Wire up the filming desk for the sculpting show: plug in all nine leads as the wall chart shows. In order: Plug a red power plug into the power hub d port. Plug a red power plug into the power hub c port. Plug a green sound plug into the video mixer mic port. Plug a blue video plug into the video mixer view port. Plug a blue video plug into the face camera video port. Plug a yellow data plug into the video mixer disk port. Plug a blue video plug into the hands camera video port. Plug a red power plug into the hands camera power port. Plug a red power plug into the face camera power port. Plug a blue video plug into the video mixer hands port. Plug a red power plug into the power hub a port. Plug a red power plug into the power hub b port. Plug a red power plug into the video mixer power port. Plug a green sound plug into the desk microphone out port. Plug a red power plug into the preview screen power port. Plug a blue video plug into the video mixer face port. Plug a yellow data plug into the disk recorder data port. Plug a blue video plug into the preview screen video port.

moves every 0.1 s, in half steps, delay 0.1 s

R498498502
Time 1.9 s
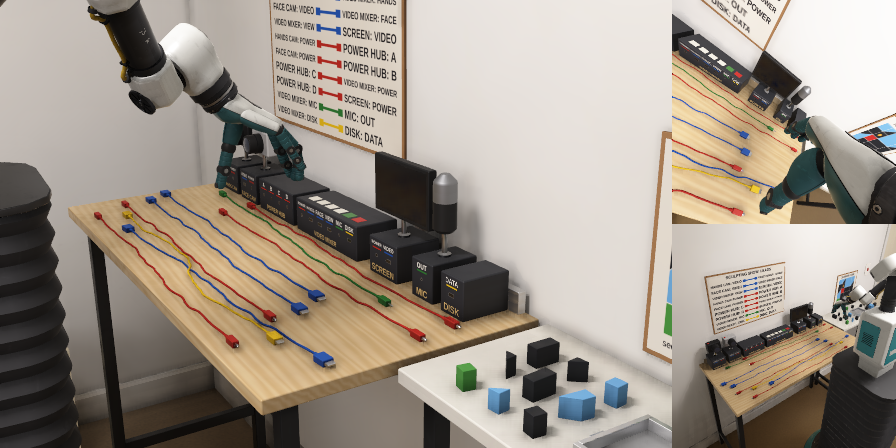C518 R463582585500600500590500544096t515488623i521606624m504606625r487607622l472604602e416484514

Rm500498500
Ri498500500m500481499r500489501l500498501
Ri496500500m500456485r500458494l502476507
Ri495500500m502446462r502437467l506446496
Rm502461457r503452448l507440467
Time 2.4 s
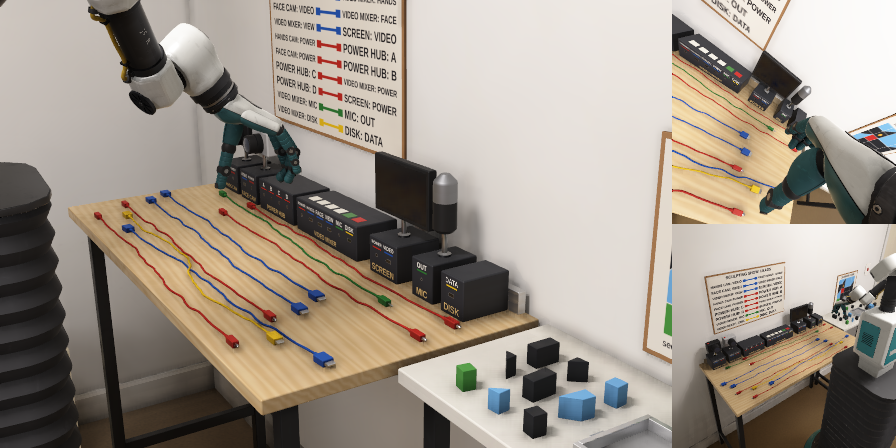C518 R463582585500600500590500544085t515488623i518605624m504570616r487574619l473587608e416484514

Ri498500500m502484471l505464455
Rl501491466
Rm500499494l500501486
Rm500500495r500500498l500501496
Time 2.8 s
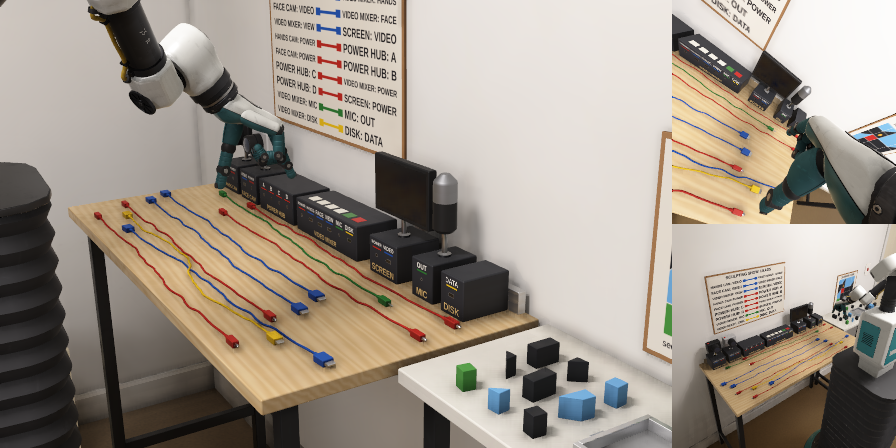C518 R463582585500600500590500544072t515488623i515605624m506543578r490540571l479538563e416484514

R498490502r500500496l500501497
R496476503r500500498l500500498e497484494
R496462503r500500498e499468496
R498458502e502460498
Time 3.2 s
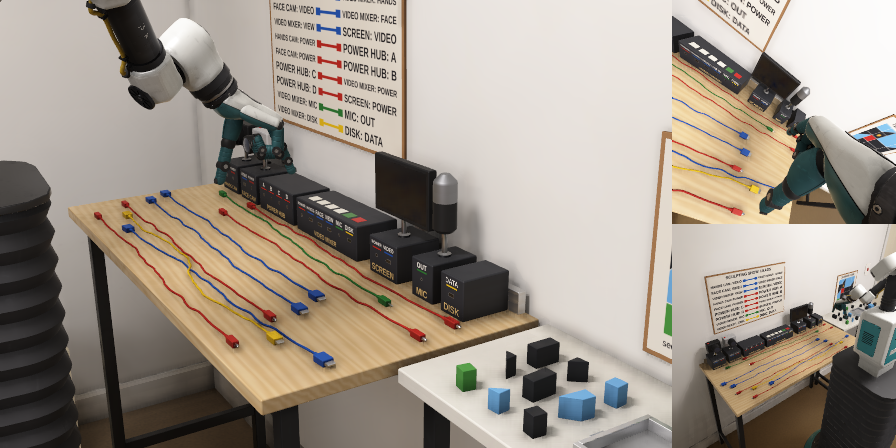C518 R463579585500600500590500544072t515488623i515606624m506543574r490540568l478539560e415483514

R498472500e504474497
Rr500500499
R498498502
hold
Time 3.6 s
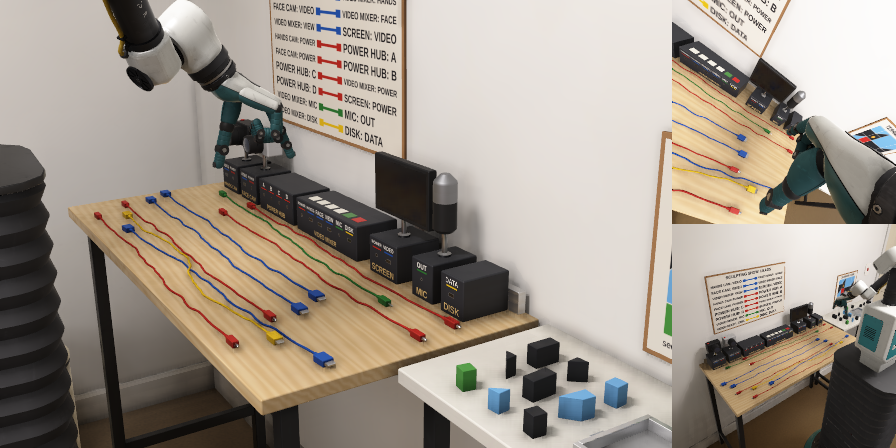C518 R463574585500600500590500544072t515488623i515606624m506543574r490540566l478539559e416476514

hold
hold
hold
B501505506
B503515518
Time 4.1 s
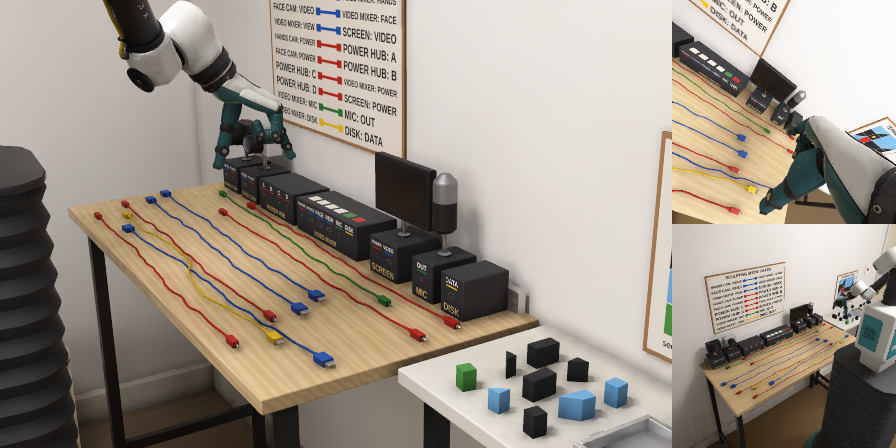C518 R463574585500600500590500544072t515488623i515606624m506543574r490540566l478539559e416476515

B505526530
B506536541
B507545551
B509552560
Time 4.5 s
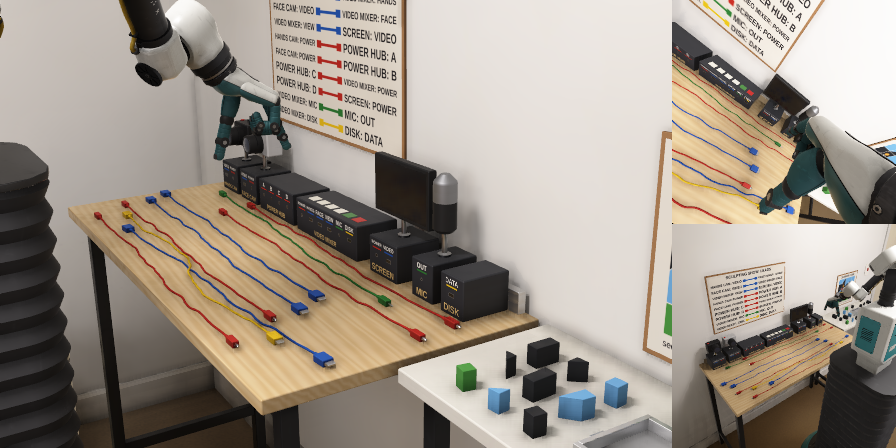C518 R460574605500600501586500551072t515488623i515606624m506543574r490540566l478539559e419475533

B509557566
B509562572
R498496498 B509565575
B509565575
